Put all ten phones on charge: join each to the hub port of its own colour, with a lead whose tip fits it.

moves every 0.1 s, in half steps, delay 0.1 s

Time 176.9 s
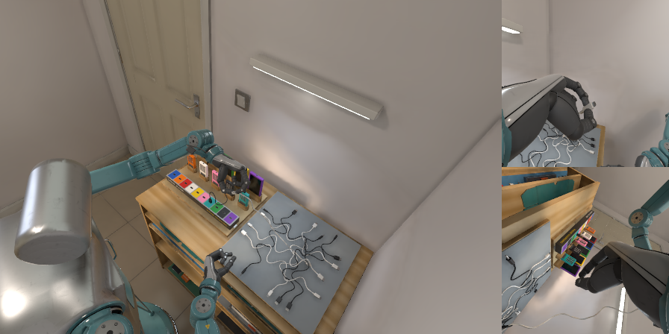C545 R505716356573528562435502576000t515538624i517555625m507543574e505681241 L506652376518555419405531500001t519466606i523445608m506455563e419680426

R478524510512506488500 L494418482481492488500
R481522509509506489500 L495426485485492489500t503489494i499512492
R481520509508504490500 L495432487485494489500t503486493i499514490
R484518508508504490500 L496438488487494490500t503485492i501515490
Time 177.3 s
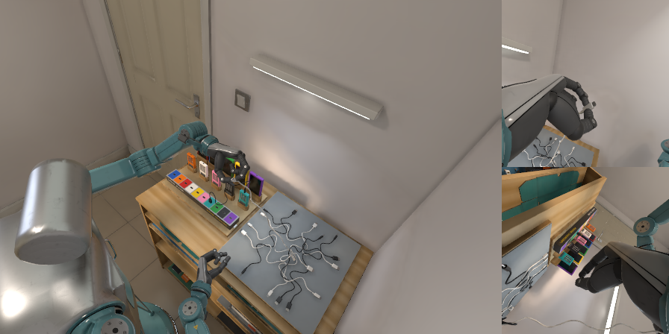C545 R500721359578515561438502579000t515538624i517555625m507543574e505692247 L505632372528541413409539489001t520466606i519445608m506455563e421675425

R484516506508504492500 L498446488489494491500t502483490
R487514505507502494500 L498452488490496492500t502481489i504516489e499478502
R488512504505502493500 L498460490492496494500t501480488i504517488e494472508
R490510504504502495500 L498468495493496495500t501479488i505519488e492476510
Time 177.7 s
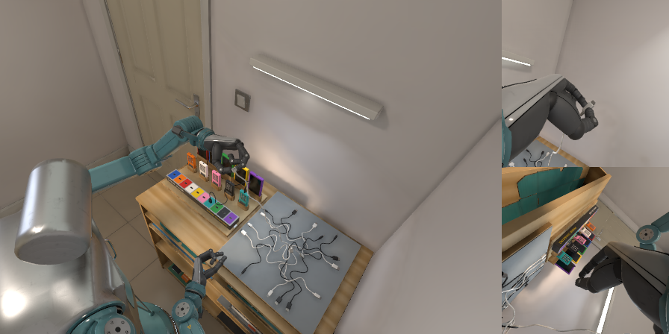C545 R497724360580508560440500580000t515538624i517555625m507543574e505697250 L505622369533533411411543483000t522466606i519445607m506455563e422672424

R491508505503502497500 L498472495493498495500t500479488
R495506502503502497500 L498480495495498496500
R497504501 L499486497
L501492498498500499500t500478484i504517487
